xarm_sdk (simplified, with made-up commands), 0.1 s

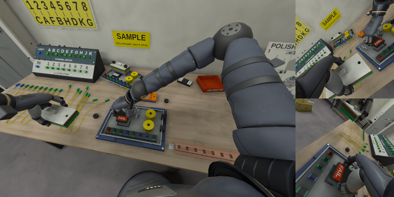R 457 29 855, 0 0 -100, 43 90 0, 55, tips 15 11 124, 24 82 125, 6 82 126, -10 41 57, -22 41 51. L 450 280 974, 0 0 -100, -87 50 0, 65, tips 16 -6 125, 24 -86 126, 6 -86 126, -10 -43 56, -22 -42 51. Base. Head -15 48. Camera 126 -21 1332, 65 -17 -74, -26 -97 0
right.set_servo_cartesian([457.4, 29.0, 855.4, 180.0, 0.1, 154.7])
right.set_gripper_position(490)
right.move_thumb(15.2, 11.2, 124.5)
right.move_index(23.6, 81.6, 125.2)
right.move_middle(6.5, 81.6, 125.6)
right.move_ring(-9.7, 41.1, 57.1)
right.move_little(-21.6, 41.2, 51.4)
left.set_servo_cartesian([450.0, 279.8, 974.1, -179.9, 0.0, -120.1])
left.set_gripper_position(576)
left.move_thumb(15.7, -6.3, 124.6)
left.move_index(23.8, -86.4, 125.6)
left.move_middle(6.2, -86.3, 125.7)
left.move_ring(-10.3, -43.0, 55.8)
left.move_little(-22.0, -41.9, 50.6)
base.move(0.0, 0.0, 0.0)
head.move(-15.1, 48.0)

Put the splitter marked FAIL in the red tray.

right.set_servo_cartesian([457.2, 28.2, 883.3, 180.0, 0.1, 154.7])
right.set_gripper_position(361)
right.move_thumb(16.1, 29.0, 122.5)
right.move_index(22.9, 73.5, 124.4)
right.move_middle(6.3, 72.4, 123.5)
right.move_ring(-10.5, 41.7, 56.6)
right.move_little(-21.3, 41.4, 51.0)
left.set_servo_cartesian([450.1, 280.2, 974.2, -179.8, 0.0, -120.1])
left.set_gripper_position(444)
left.move_thumb(16.7, -24.2, 123.6)
left.move_index(23.5, -77.9, 125.5)
left.move_middle(6.4, -76.8, 124.3)
left.move_ring(-10.7, -42.5, 55.6)
left.move_little(-21.6, -41.9, 50.5)
base.move(0.1, 0.0, 0.0)
